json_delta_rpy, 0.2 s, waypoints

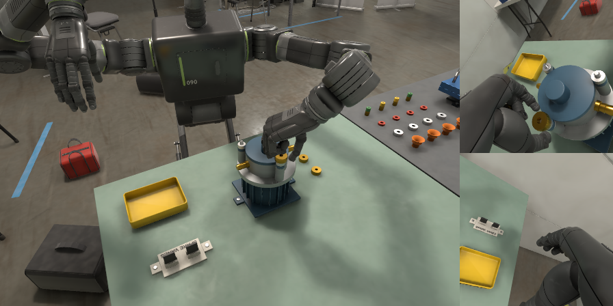R 435 -249 1130, 0 0 -100, 100 0 0, 96, tips 15 -12 123, 21 106 124, 4 106 125, -13 107 122, -28 104 102. L 559 127 981, 0 -1 -100, 37 93 -1, 20, tips 14 -22 125, 15 -71 125, 7 -43 74, -10 -40 66, -22 -39 59. Base. Camera 1037 -51 1417, -76 10 -65, 17 98 -5

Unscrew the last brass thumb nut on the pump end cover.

{"right": {"position": {"x": 0.7, "y": -0.4, "z": -0.4}, "thumb": {"thumb_x": -0.1, "thumb_y": 0.0, "thumb_z": 0.0}}, "left": {"position": {"x": 1.0, "y": -0.5, "z": 0.1}, "rotation": {"roll": 0.5, "pitch": 0.0, "yaw": 1.5}, "grip": 0.06, "thumb": {"thumb_x": 0.0, "thumb_y": -12.0, "thumb_z": 0.0}, "index": {"index_x": 0.0, "index_y": 11.0, "index_z": 0.0}, "middle": {"middle_x": 0.0, "middle_y": 0.5, "middle_z": -0.5}, "ring": {"ring_x": 0.0, "ring_y": 0.1, "ring_z": 0.0}, "little": {"little_x": 0.2, "little_y": 0.0, "little_z": 0.0}}, "base": {"forward": 0.1, "left": 0.0, "turn_left": 0.0}}
